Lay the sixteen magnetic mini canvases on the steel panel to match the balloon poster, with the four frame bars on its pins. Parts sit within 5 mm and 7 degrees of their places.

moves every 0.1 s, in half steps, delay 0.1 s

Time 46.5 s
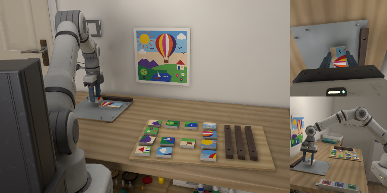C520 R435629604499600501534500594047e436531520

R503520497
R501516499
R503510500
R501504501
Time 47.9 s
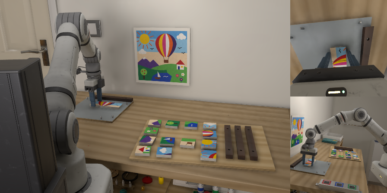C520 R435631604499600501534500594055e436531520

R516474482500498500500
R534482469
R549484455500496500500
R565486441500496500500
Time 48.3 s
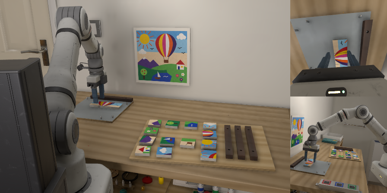C520 R442626598499600501533499595055e439525515

R579488430500494500500
R588490422500494500500
R588492419499494499500
R588494419499494499500
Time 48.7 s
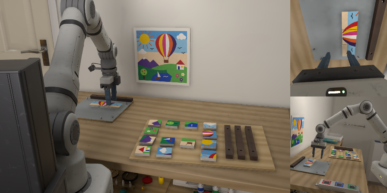C520 R458625584499600501529499596055e445517508

R587498420497494500500
R587500420499494501500
R587502420500494500500
R590504420499494499500
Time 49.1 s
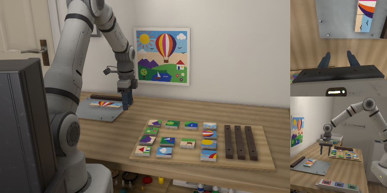C520 R478624567499600501525499597055e454510498

R590506420499492499500
R581510426
R571508435500496500500
R555508450499496499500
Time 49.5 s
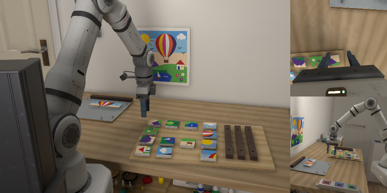C520 R498626549499600501520499598055e464506488

R540508466499496499500
R522506480
R509504492
hold
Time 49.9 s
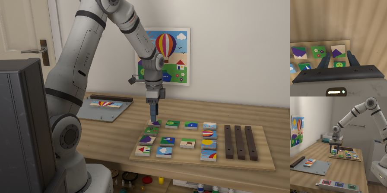C520 R504628544500600501518499598055e467506486

hold
hold
R500514500
R500528500
R500530500
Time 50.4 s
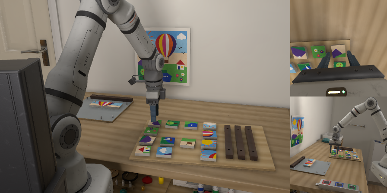C520 R504630544500600500518500598055e468507488

R500520500
R499510499
hold
hold
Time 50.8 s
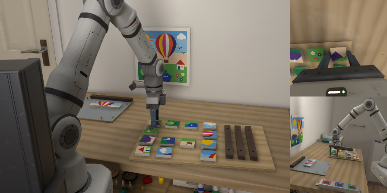C520 R504634544500600500518500598055e469509489

R500498500501500499488
hold
R500500500
hold
